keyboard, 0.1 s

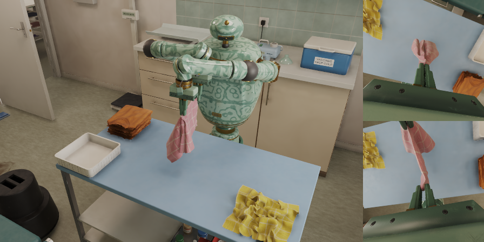R 59 683 1315, -10 97 -22, -90 1 44, 10. L -4 682 1181, -3 100 -6, -91 -1 42, 2. Base. Camera 1001, -1 52 85, 100 2 0

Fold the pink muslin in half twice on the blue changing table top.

R> x3
